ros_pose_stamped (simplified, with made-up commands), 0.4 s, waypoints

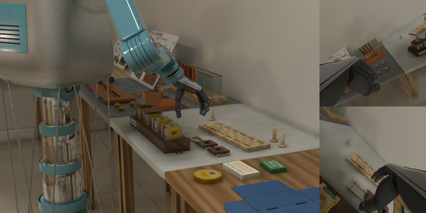R 289 -351 106, -1 -3 -100, 87 -50 0, 71, tips 15 3 124, 21 90 125, 4 89 125. L 338 285 217, 0 -15 -99, -94 34 -5, 12, tips 15 -33 124, 21 -60 126, 4 -61 125. Base. Camera -1142 -1380 553, 75 61 -23, 63 -78 -3
right_pose: {position: {x: 0.2892, y: -0.3509, z: 0.1065}, orientation: {x: 0.865, y: 0.502, z: -0.011, w: 0.008}}
right_gripper: {position: 0.0711}
right_thumb: {thumb_x: 0.0153, thumb_y: 0.0035, thumb_z: 0.1242}
right_index: {index_x: 0.0210, index_y: 0.0897, index_z: 0.1254}
right_middle: {middle_x: 0.0041, middle_y: 0.0894, middle_z: 0.1253}
left_pose: {position: {x: 0.3377, y: 0.2847, z: 0.2175}, orientation: {x: 0.570, y: -0.818, z: 0.063, w: 0.043}}
left_gripper: {position: 0.0123}
left_thumb: {thumb_x: 0.0152, thumb_y: -0.0332, thumb_z: 0.1242}
left_index: {index_x: 0.0213, index_y: -0.0604, index_z: 0.1256}
left_middle: {middle_x: 0.0044, middle_y: -0.0606, middle_z: 0.1250}
base: {forward: 0.0000, left: 0.0000, turn_left: 0.000}

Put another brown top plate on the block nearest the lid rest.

right_pose: {position: {x: 0.2785, y: -0.4216, z: 0.0433}, orientation: {x: 0.862, y: 0.508, z: -0.001, w: 0.000}}
right_gripper: {position: 0.0715}
right_thumb: {thumb_x: 0.0153, thumb_y: 0.0038, thumb_z: 0.1243}
right_index: {index_x: 0.0210, index_y: 0.0899, index_z: 0.1254}
right_middle: {middle_x: 0.0042, middle_y: 0.0896, middle_z: 0.1254}
left_pose: {position: {x: 0.3376, y: 0.2851, z: 0.2174}, orientation: {x: 0.570, y: -0.818, z: 0.063, w: 0.043}}
left_gripper: {position: 0.0119}
left_thumb: {thumb_x: 0.0153, thumb_y: -0.0327, thumb_z: 0.1242}
left_index: {index_x: 0.0213, index_y: -0.0611, index_z: 0.1256}
left_middle: {middle_x: 0.0044, middle_y: -0.0607, middle_z: 0.1250}
base: {forward: 0.0000, left: -0.0001, turn_left: -0.001}
